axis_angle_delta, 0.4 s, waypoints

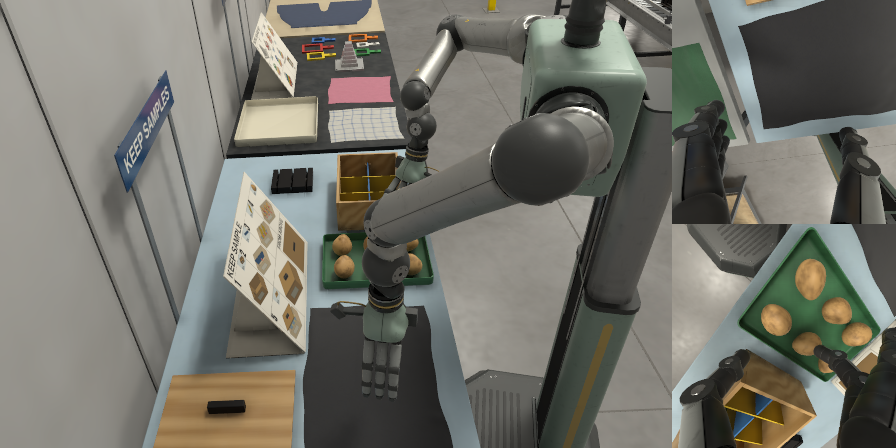R 386 -160 146, 12 18 -98, 49 85 21, 74, tips 0 -49 145, 23 102 129, 0 42 147, -23 102 129. L 348 439 230, 0 0 -100, 0 -100 0, 126, tips 0 76 145, 23 -74 147, 0 -74 147, -23 -74 147. Base. Camera 241 1103 1052, 22 -77 -60, -97 -23 -5

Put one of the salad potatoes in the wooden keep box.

right position: -0.6 1.1 0.0; rotation: 0.09 -0.01 -1.00 2.6; gripper: 7.0; thumb: 0.0 0.3 0.0; index: 0.0 0.1 0.0; middle: 0.0 -0.2 0.0; ring: 0.0 0.0 0.0
left position: 0.0 0.0 0.0; rotation: 0.41 -0.91 -0.06 0.1
base: 0.0 0.0 0.0
